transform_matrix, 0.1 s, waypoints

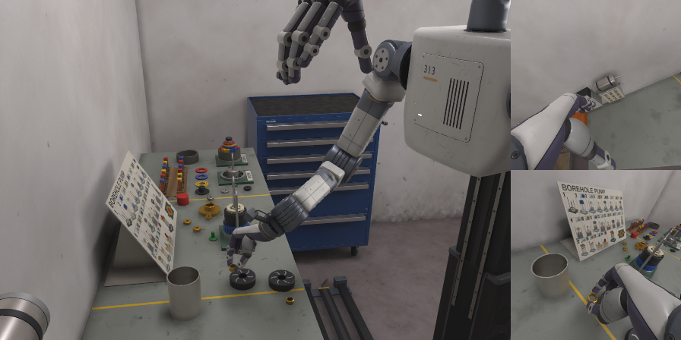R 513 -250 911, 43 10 -90, 23 -97 0, 8, tips 15 31 124, 15 64 125, 7 45 64, -10 42 58, -22 41 52. L 531 191 1496, 0 0 -100, -100 0 0, 96, tips 15 12 123, 21 -106 124, 4 -106 125, -13 -107 122, -28 -104 102. Base. Camera 823 665 1589, -35 -85 -39, -92 38 -1
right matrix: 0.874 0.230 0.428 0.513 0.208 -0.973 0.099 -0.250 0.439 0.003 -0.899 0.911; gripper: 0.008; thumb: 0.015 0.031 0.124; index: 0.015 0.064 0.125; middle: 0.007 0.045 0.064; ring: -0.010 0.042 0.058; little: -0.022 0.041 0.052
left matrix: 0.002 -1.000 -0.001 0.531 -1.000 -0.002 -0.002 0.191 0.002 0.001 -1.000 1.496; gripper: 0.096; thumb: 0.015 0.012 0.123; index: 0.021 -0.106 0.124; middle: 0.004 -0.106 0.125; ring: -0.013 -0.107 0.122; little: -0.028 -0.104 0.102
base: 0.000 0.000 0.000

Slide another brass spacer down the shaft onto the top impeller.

right matrix: 0.892 0.113 0.437 0.489 0.103 -0.994 0.048 -0.313 0.439 0.002 -0.898 0.952; gripper: 0.000; thumb: 0.016 0.038 0.123; index: 0.016 0.057 0.124; ring: -0.010 0.040 0.059; little: -0.021 0.041 0.052
left matrix: 0.002 -1.000 0.000 0.530 -1.000 -0.002 -0.002 0.191 0.002 0.000 -1.000 1.497
base: 0.000 0.001 0.000
